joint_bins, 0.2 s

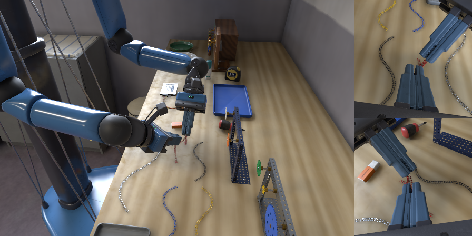R joints 1 -11 100 49 -64 109, 462 -70 73, 44 68 -59, 84 -54 0, 3. L joints -9 6 82 52 -78 97, 482 -24 73, 6 -79 -61, -100 -7 0, 2. Torso joints 746. Base. Camera 637 -598 566, -25 76 -60, 95 30 -1

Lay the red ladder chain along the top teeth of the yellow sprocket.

130 127 149 124 117 146 16 125 124 156 122 121 154 16 128 128 128 128
